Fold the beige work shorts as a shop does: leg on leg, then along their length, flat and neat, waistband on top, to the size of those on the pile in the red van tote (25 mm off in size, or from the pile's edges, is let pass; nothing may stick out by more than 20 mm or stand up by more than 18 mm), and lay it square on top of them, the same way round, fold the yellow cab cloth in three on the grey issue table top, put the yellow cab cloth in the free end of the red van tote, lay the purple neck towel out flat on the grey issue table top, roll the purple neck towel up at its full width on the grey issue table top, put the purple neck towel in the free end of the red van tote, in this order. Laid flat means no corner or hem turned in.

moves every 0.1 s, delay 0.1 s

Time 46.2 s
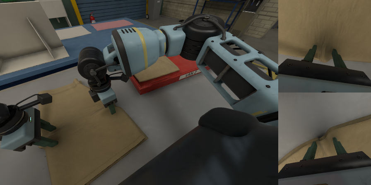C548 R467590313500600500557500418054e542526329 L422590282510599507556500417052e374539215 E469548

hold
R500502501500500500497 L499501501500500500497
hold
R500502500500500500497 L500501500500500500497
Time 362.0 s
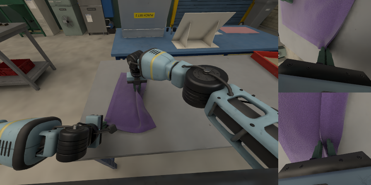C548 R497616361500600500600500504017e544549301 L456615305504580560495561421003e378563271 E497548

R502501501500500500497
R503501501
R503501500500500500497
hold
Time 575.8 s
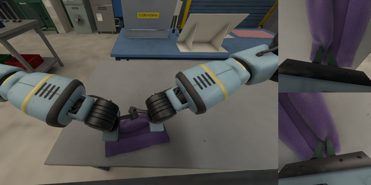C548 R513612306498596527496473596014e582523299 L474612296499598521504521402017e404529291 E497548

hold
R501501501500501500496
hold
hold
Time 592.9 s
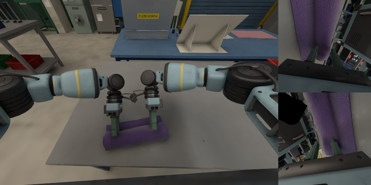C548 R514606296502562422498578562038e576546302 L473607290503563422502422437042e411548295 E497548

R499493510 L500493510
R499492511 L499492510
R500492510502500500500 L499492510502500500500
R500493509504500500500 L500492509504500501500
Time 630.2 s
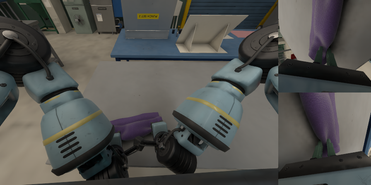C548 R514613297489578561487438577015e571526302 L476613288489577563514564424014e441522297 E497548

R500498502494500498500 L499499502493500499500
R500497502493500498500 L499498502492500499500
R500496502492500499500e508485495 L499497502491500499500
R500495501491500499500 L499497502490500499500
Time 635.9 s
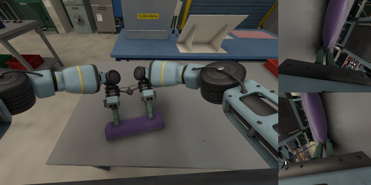C548 R512609310513562422489579561012e557547303 L473610302514562423511422439009e414546296 E497548

R499504507 L499504507
R499504506 L499503506
L499502504
hold
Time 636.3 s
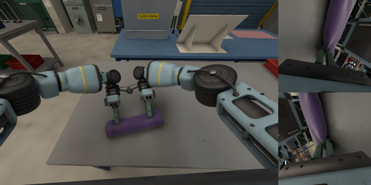C548 R512611313514561422489579561012e553550303 L473611304514562423511422439009e416548296 E497548

L500501500
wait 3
R500501502 L500501501
R499502503 L500502503
R499503504 L499504504
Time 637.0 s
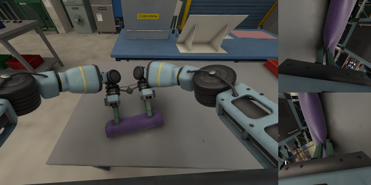C548 R512611313514562422489579561012e553550303 L473612305514562423511422439009e416548296 E497548

R499504504 L499504504
R499503504 L499504504
R499503503 L499504504
R500502502
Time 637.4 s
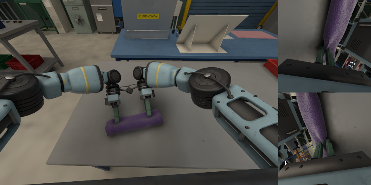C548 R511612315514561422489579560013e550552302 L472613306514562422511421439009e417550296 E497548

R500501501
hold
hold
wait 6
R500498499500500500510 L500499499501500500510
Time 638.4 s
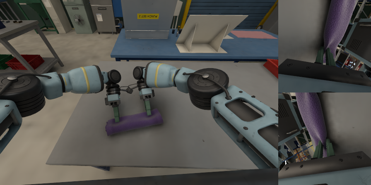C548 R511612315514561422489579561013e549552302 L472613307514561422511421440009e418550296 E497548

R501496497500500500507 L500496497501500500508
R501496498
R500498499501500501497 L500498499
hold
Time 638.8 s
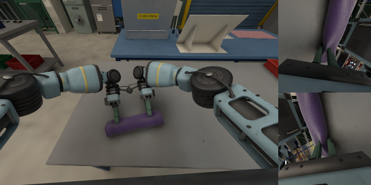C548 R511611314514561422489579561019e551551302 L472612306514562423511422439017e417549296 E497548

R500500500500500500500
hold
R500500500
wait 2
R500497498500500500512 L501497498500500500511
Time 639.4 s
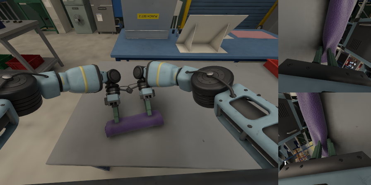C548 R511611314513562423489579561019e552551302 L472612306514562423511422439017e416549296 E497548

R501494496 L501495496
R501495496 L501496496
hold
hold
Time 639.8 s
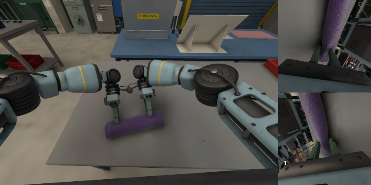C548 R512609313513562423489579561031e554549303 L473610304514562423511422439028e415548296 E497548

hold
hold
hold
R501498498501500500516 L500496497501500500516
R501495496502500500500e507489502 L501494495502500501500e495490499
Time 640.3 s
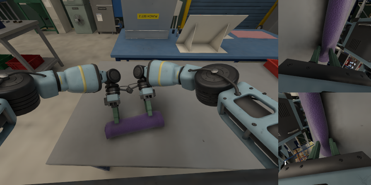C548 R512609313513562423489579561033e554549303 L473610304514562423511422439029e415548296 E497548

L501495496e496491499
R500498499 Le500495500
hold
hold
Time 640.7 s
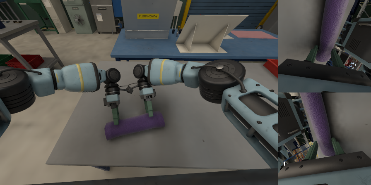C548 R512608312513563424489577562047e556546303 L473608303513564424511423437044e414545296 E497548

hold
hold
R499497505501500500510 L499497505501500500512
R498494510502500501500 L498494511502500500500
R497492512503500501500 L497492513503500500500
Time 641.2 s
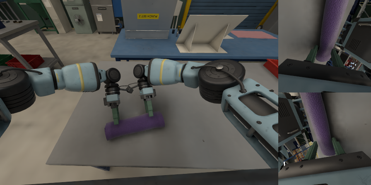C548 R512608313513563424489577563056e555546303 L473608304513564424511423437049e414545296 E497548

R498491511503500501500 L498491512503500501500
R498490510506500501500 L498490510506500501500
R499490508510500502500 L499490508510500502500
R499490506512500502500 L498490506512500502500
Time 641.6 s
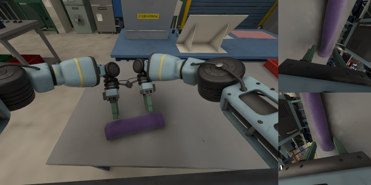C548 R511604318512568428488573567057e554544303 L472604309513568428512427433056e415542296 E497548

R499490505512500502500 L499489505512500502500
R499489505513500503500e515475500 L499489505512500502500
R499489505513500503500 L499489505513500503500
R500489503512500502500 L499489503513500503500e493477495
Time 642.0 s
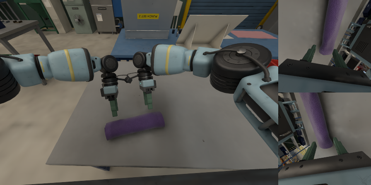C548 R510599320510581442486559579057e561534303 L471600311511581442514441421056e411534295 E497548

R500489500511500502500 L500488501512500502500
R501489497511500502500 L500489498510500502500
R501490496510500502500 L501490495510500502500
R502491495509500502500 L501491494509500501500
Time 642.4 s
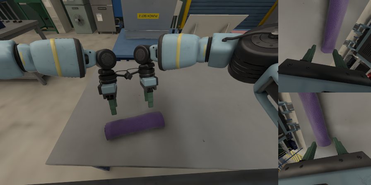C548 R510594320508590457485544588057e567525302 L471595311507590457516456411056e407525292 E497548

R501492493508500502500e513484495 L501492493508500501500
R501493493507500502500e510484495 L501493494506500501500
R501495495505500501500 L501494495505500501500
R501498497
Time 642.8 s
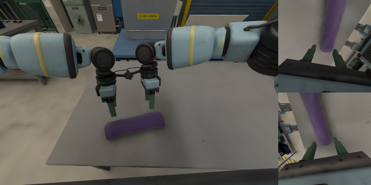C548 R511591318505595468484532593057e573518300 L472591309506595469517468407056e404519290 E497548

hold
L500500500500500500500
hold
hold
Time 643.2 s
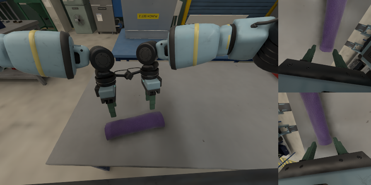C548 R511590317505595470484530594057e574517299 L472591308505595471517470406056e404518289 E497548

hold
hold
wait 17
R500500496502499501538 L501501496502500500538
R501501491505499501500 L503502492504499501500
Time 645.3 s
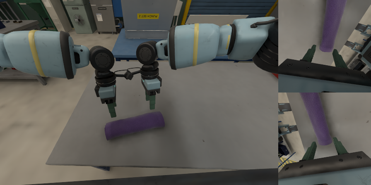C548 R511590317505595470484530594057e574517299 L472591308505595471517470406056e404518289 E497548

R501503488506498502500 L504503488506498502500
R501505486507498502500 L504505487507498502500
R501508487508498502500 L504507487508498501500e501488496
R501510488509498502500 L504509488509498501500e503489497
